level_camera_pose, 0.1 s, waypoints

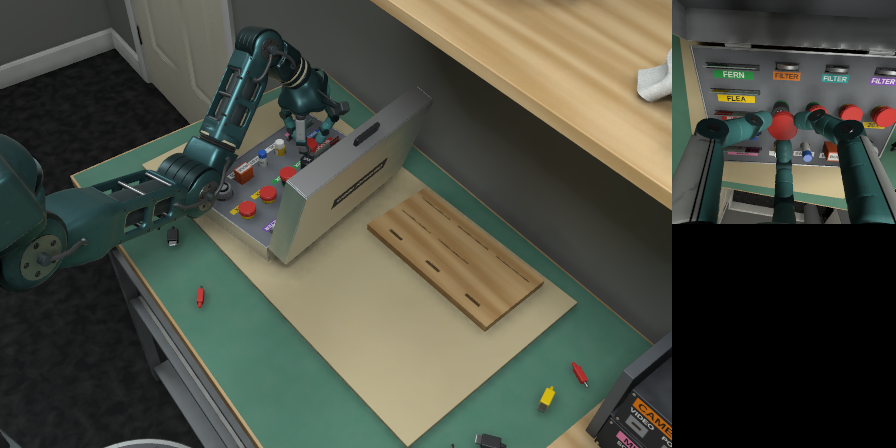R -41 905 1027, 5 100 -2, -93 4 -36, 28, tips 0 -23 152, 18 10 152, -19 11 152. Base. Camera 1900, 1 75 67, 100 -1 0
R490726507505600498407504464028t500500500i500500500m500500500 B500500500

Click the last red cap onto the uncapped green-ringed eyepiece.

R489734509500600501409501459014t500510495i488491493m511493494 B500500501
